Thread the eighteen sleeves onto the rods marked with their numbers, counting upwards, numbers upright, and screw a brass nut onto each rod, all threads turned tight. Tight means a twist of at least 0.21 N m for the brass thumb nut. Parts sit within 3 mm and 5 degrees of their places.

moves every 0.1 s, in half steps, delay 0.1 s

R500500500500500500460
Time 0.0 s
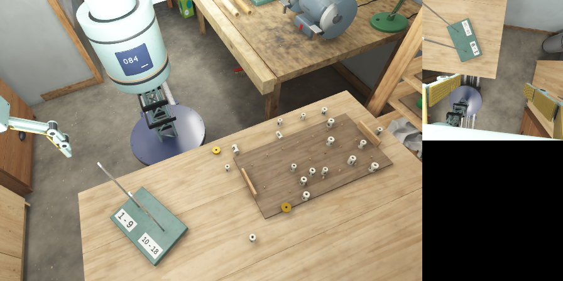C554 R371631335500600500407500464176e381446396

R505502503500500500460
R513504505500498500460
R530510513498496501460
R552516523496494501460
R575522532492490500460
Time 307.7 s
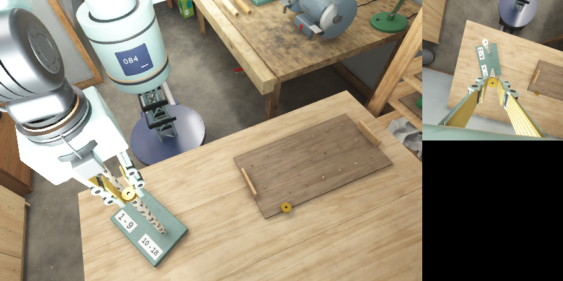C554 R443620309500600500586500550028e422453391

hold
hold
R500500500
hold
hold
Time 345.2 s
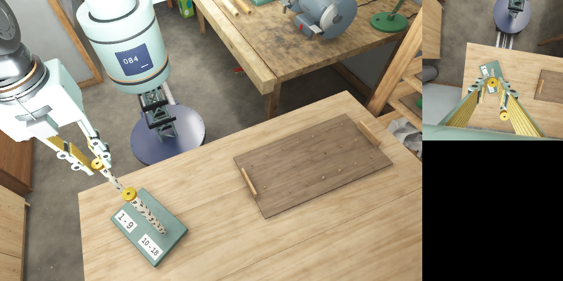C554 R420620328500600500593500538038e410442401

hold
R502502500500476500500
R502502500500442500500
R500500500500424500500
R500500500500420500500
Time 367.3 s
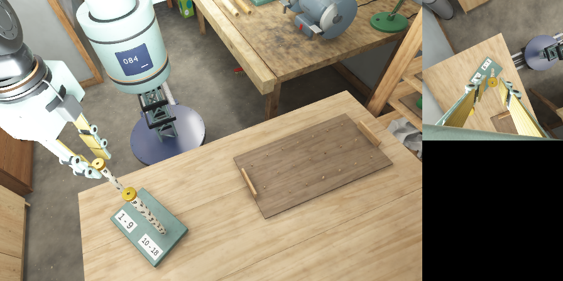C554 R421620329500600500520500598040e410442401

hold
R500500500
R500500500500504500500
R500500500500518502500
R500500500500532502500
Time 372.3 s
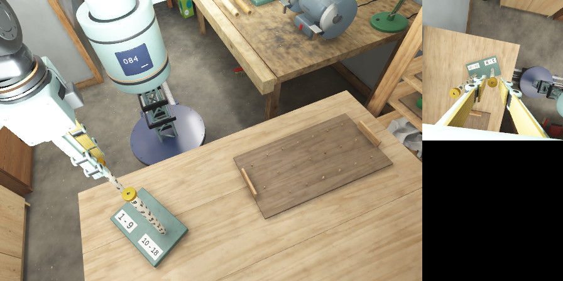C554 R420620329500600500459500591035e410443401

hold
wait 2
R500500500500502500500
R500500500500510500500
R500500500500518500500
R500500500500514500500
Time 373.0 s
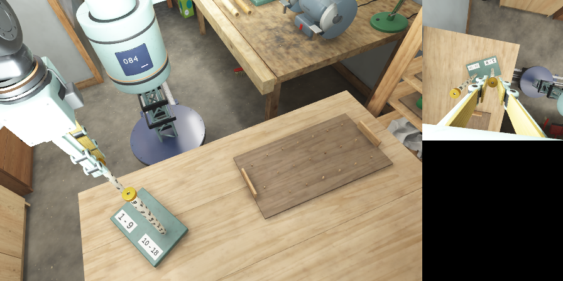C554 R420620329500600500462500592029e410443401

hold
hold
R500498500500510500500
R500498500500518500500
R500498500500516500500
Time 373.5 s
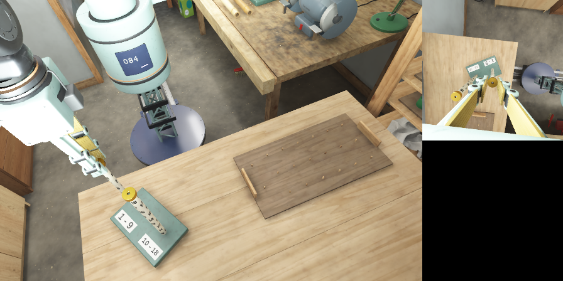C554 R420620329500600500469500595029e410443401

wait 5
R500496500
hold
hold
R500496500500510500500
R500496500500518500500
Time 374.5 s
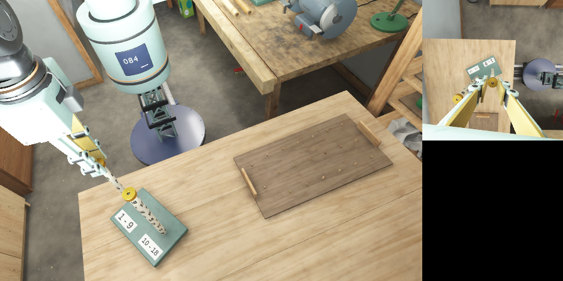C554 R420620329500600500476500597028e410443401

R500496500500514500500
hold
hold
R502496500500516500500
R502496500500530500500
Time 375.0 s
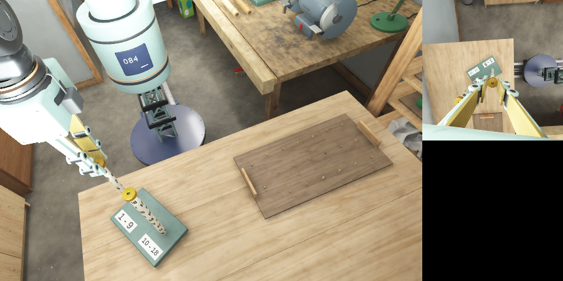C554 R420620329500600500485500599028e410443401

R500496500500536500500
R500496500498534500500
R498496500498522500500
hold
hold
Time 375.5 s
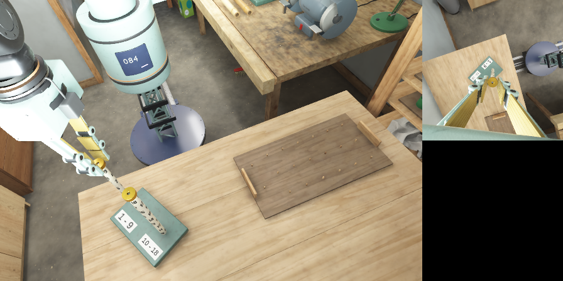C554 R421620329500600499510501600029e410442401

R500498500500502500515
hold
hold
hold
hold
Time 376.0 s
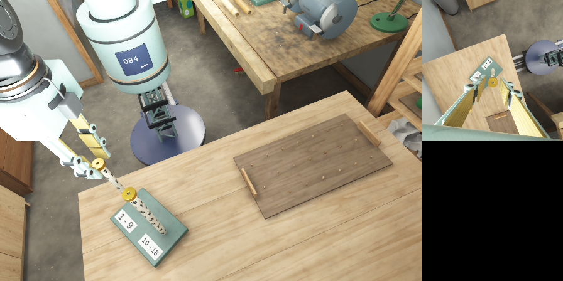C554 R421620329500600500511500599044e410442401

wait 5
R500494500
R500484500
R500464502
R499446504
R497432514
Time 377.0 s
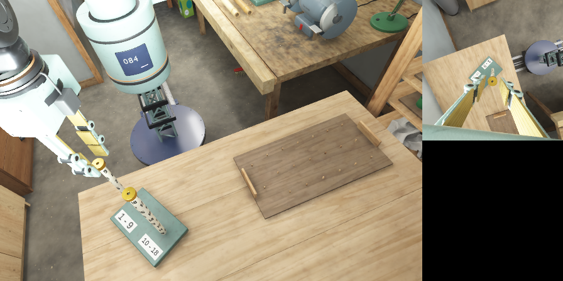C554 R421616329500600499511501599044e410440404

R496426526
R494434542
R494446550
R494464542
R495476530
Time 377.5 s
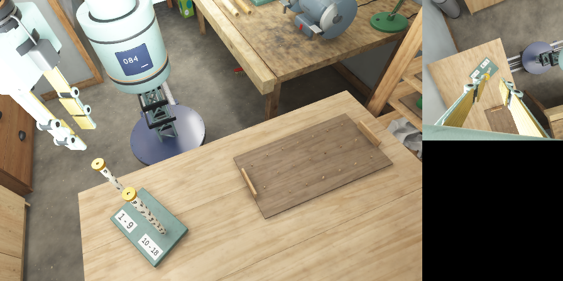C554 R419597338500600498511502599044e407428423

R499490514
R499496506
R500500502
hold
hold
